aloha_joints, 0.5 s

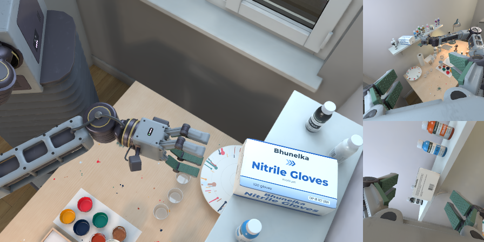R joints 60 109 -48 130 19 -51 -5, 559 -558 604, 90 -43 0, 0 0 -100, 112. L joints 97 32 -26 112 -73 86 23, 344 22 803, 24 -87 -44, -96 -29 4, 112. Torso joints 400. Camera 453 -804 1264, 9 45 -89, 99 -11 5
[1.691, 0.562, -0.457, 1.963, -1.266, 1.496, 0.397, 1.00, 1.048, 1.896, -0.830, 2.262, 0.336, -0.882, -0.095, 1.00, 0.400]

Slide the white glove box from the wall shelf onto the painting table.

[1.690, 0.561, -0.458, 1.962, -1.267, 1.496, 0.396, 1.00, 1.008, 1.754, -0.793, 2.173, 0.299, -0.919, -0.152, 0.95, 0.400]
